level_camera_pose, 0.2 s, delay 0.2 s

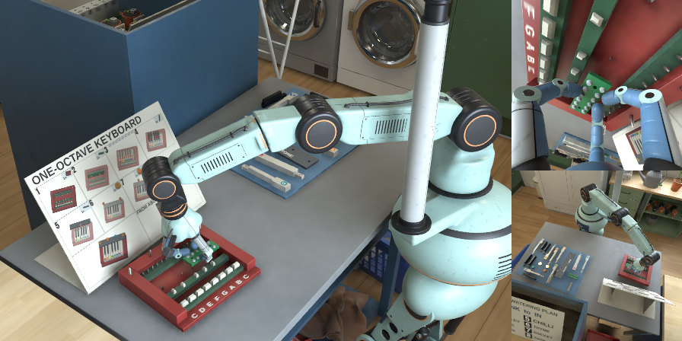R -133 1095 1178, 23 96 13, -72 8 69, 25, tips 0 -32 133, 11 10 130, -11 8 130. Base. Camera 1140, 1 59 81, 100 -1 0
R467774545523596513428508569025t500500500i500500500m500500500 B500500500

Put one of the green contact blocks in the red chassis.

R467777545523596513428508569010t500506497i499494498m501498499
